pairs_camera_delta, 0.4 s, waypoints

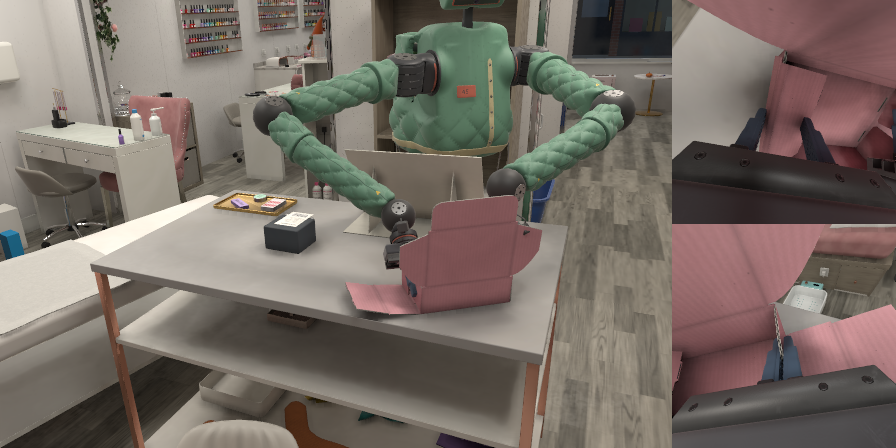R 191 158 1303, 15 86 -49, -99 10 -13, 2. L 381 108 1358, -8 94 34, -98 -1 -20, 49. Base. Camera 671, -4 -93 -36

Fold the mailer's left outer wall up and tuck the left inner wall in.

R: position x=+0 y=+11 z=+6 rotation rx=-0.2 ry=+0.1 rz=-0.1 grip=-2 | L: position x=+7 y=+27 z=+6 rotation rx=-8.5 ry=+3.3 rz=-8.3 grip=-18 | base forward=+0 left=+0 turn_left=+0.0
